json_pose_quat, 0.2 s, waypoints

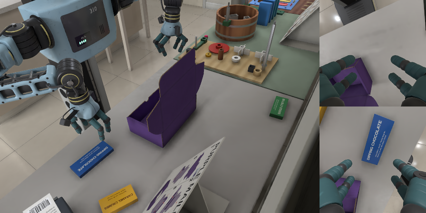R 368 -262 918, 0 1 -100, -97 -25 -1, 75, tips 19 -46 131, 19 46 131, -19 46 131, -19 -46 131. L 349 203 965, -5 -13 -99, 34 93 -14, 60, tips 19 38 120, 19 -38 120, -19 -38 120, -19 38 120. Base. Camera 903 -520 1486, -49 55 -67, 79 61 -8
{"right": {"position": [0.368, -0.262, 0.918], "rotation": [0.004, -0.789, 0.614, 0.001], "gripper": 0.075, "thumb": [0.019, -0.046, 0.131], "index": [0.019, 0.046, 0.131], "middle": [-0.019, 0.046, 0.131], "ring": [-0.019, -0.046, 0.131]}, "left": {"position": [0.349, 0.203, 0.965], "rotation": [0.011, -0.174, -0.982, 0.069], "gripper": 0.060, "thumb": [0.019, 0.038, 0.120], "index": [0.019, -0.038, 0.120], "middle": [-0.019, -0.038, 0.120], "ring": [-0.019, 0.038, 0.120]}, "base": [0.000, 0.000, 0.000]}

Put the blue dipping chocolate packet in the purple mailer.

{"right": {"position": [0.366, -0.304, 0.885], "rotation": [-0.002, -0.681, 0.733, -0.003], "gripper": 0.076}, "left": {"position": [0.350, 0.203, 0.965]}}
